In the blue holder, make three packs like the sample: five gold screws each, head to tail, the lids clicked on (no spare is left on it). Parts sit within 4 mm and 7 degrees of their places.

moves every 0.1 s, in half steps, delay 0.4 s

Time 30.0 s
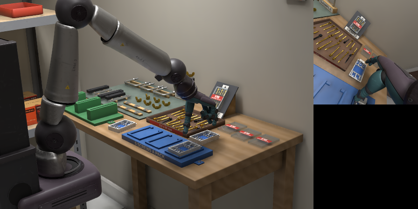C519 R531648629500600499578501563096t515488623i524606624m506606626r490540566l478539560e448544576

R500500500
hold
hold
hold
hold
hold
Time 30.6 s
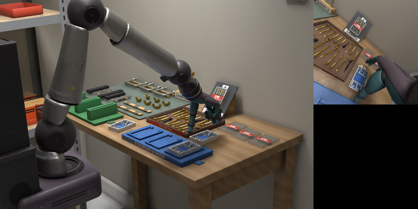C519 R533650633500600500578500563096t515488623i524606624m506606626r490540566l478539560e452546578

hold
R499496496
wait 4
R500512498t500505502i500498501m501498500
R500524498t500512503i500495502m500495500r500500498l501501498
R500532498500502500500t500505502i500498501m500498500r499500500l501500500
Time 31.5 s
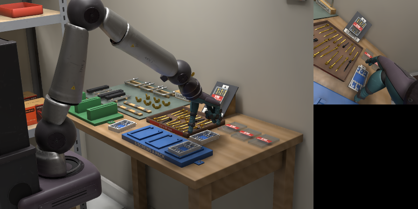C519 R533650633500600500578500563096t515488623i524606624m506606626r490540566l478539560e452546578

R500532498t500497499r500500501
R500524498r500500501l500500501
R500518498
R498510499t500499500
hold
Rm500500499
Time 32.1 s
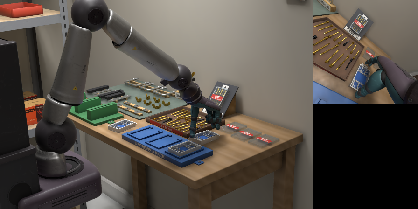C519 R533655633500600500578500562096t515492624i524603625m506604626r490540566l479539560e456547579

hold
hold
Rt500506500i500495500m500494500
hold
Rt500506500i500495500m500494500
Rt500505500i500495500m500494500
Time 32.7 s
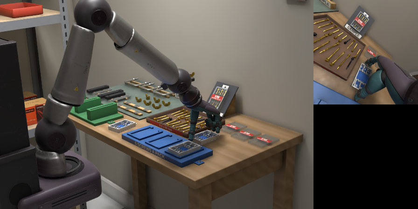C519 R533657633500600500578500562096t515491624i524603625m506604625r490540566l479539560e457547579

Rt500506500i500495500m500494500
Rt500506500i500495500m500494500
Rt500504500i500499500m500499500
Rt500509501i500498500m500497500r500500499l500500499
Rt500513501i500496501m500495500r500500497l500500497
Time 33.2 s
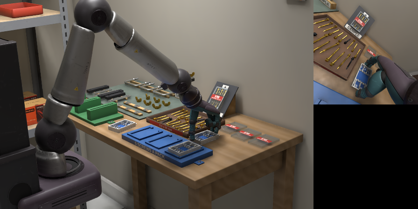C519 R533657633500600500578500562081t515499624i524595625m506595625r490540566l479539560e457547579

Rt500514501i499494501m500494500l501500497
R500494498t500514501i499492501m500492500r500500497
R500486498r500500497l501501497
R500474498t500513501
R498466499t500508500i500497500m500496500r500500497l500500498
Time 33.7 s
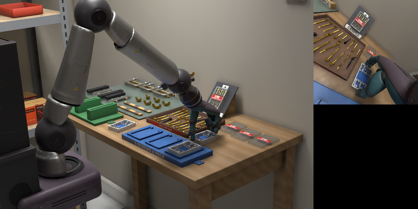C519 R533657633500600500578500562079t515501624i524595625m506595625r490540564l479539557e456547579

R493458497502500500500t500504500i500499500m500498500l500500498
R482452492504500499500t500505500m500496500r500501498l500501498
R459454483506500501500t500506500i500498500r500501498
R430464471508498500500l500501499
R405478462511498502500r500501498l500501499
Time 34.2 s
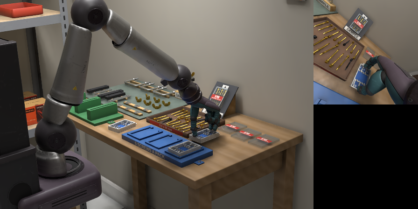C519 R533652633500600500578500562065t515509625i523588626m506590625r490540560l479540554e453546578

R392488457511500502500l500501499
R387496456511500502500
R390500458513500501500r499501499l500500499
R403506463511500502500
R423512470511500502500r500501499
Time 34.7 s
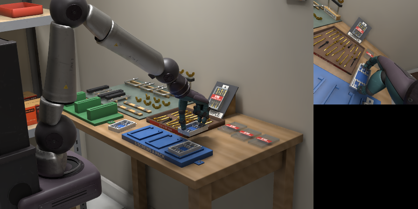C519 R519646628500600506578496562064t515510625i523586626m506591625r490541557l478542552e438542572

R448512479
R473510488
hold
hold
hold
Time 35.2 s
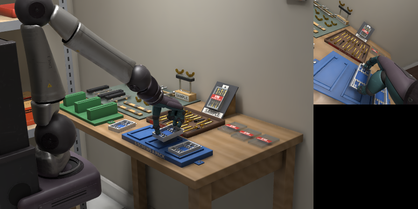C519 R501647621499599513578492562064t515510625i523586626m506591625r490542556l478542551e418541572

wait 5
R500500500
hold
hold
R500502498500500498500
R501504496501502498500
R501510496
R501512496
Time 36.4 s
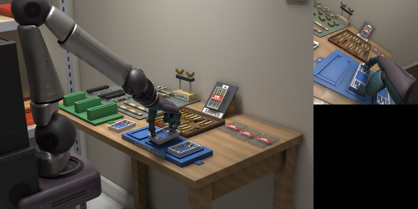C519 R500648621499599513578492562064t515510625i523586626m506591625r490543556l478542551e418541572

R500510498500500498500
hold
R501500494
R500500490t500508499i500494500m500493500
R499500486t500508498i500493499m500492499
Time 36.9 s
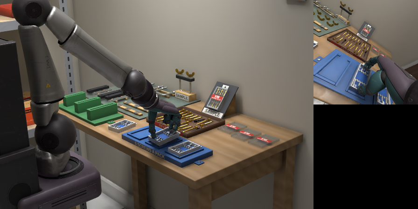C519 R500649620500599514579491561064t515510625i523586626m506591625r490543556l478542551e419541572

R499500488t500508498i500493499m500492499
Rt500499500i501499500m500498500r500499505l501499504
Rt500500501i501496500m501496501r500498510l501497509
Ri500495500
Rt500502500i500495500m500495500
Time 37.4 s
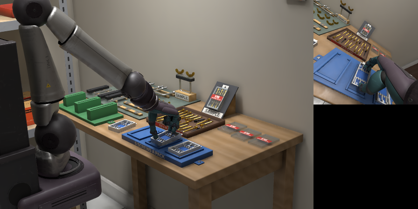C519 R500650619501599514579491561045t515521624i523580625m506580625r490543556l478542551e418541572

Rt500503500i500495500m500495500
Rt500503500i500496500m500495500
Rt500503500i500495500m500495500
Rt500503500i500496500m500495500
Rt500503500i500496500m500495500
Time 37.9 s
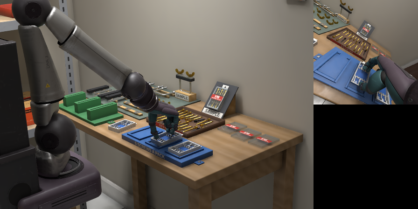C519 R500650618501599514579491561038t515522624i524574625m506574625r490541566l479539560e418541572

Rt500503500i500495500m500495500
Rt500504500m500495500
Ri500495500m500495500
Rt500504500i500495500m500495500
Rt499504500i500495500m500495500
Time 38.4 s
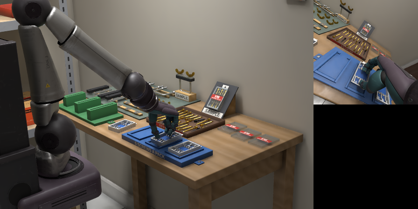C519 R500650618501599514579491561026t515526624i524568625m506566625r490541566l479539560e418541572

Rt499504500i500495500m500495500
Rt500504500i500495500m500495500
Rt500504500i500495500m500495500
Rt500504500i500495500m500495500
Rt500504500i500495500m500496500
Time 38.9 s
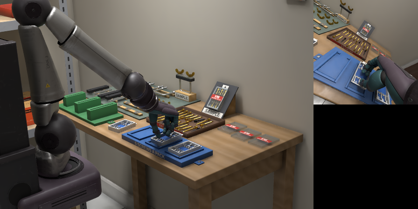C519 R500650618501599514579491561013t515532624i524560625m506558625r490541566l479539560e418541572

R500498500498500500500t500493500i500508500m500512500
R498492500492500502500t500480500i500520500m500523500
R499488504484498502500t500468500i500532500m500535500
R503486514478498501500t500463500i500539500m500535500
R509488521477498499500t500470498i499530499m500532499
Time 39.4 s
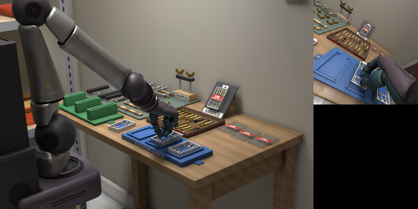C519 R500650618501599514579491561000t515537624i524553626m506552626r490541566l479539560e418541572

Rt500481497
R506494509t500492498i500508498
hold
hold
hold
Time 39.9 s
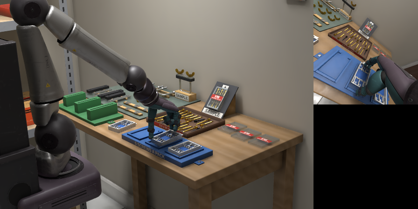C519 R500648620500600502578499563093t515493624i524600626m507601626r490541566l479539560e418541573

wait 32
R500508498500502500500
R500516498
R500522498
R501522498
R500516498
